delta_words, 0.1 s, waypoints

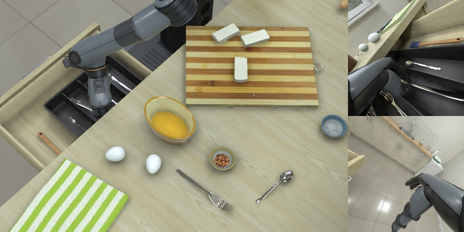R -599 1250 1295, 0 100 0, -81 0 -58, 96, tips 17 -13 122, 29 106 123, 6 107 125, -18 107 121. L -238 1549 915, 2 100 -3, -21 3 98, 0, tips 16 -38 123, 24 -56 125, 6 -44 66, -13 -41 59. Camera 1576, 0 86 50, 100 0 0

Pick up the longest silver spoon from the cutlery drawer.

R right 1 up 1 L left 5 up 15 open 1t502494498i499506498m500500499r500501500
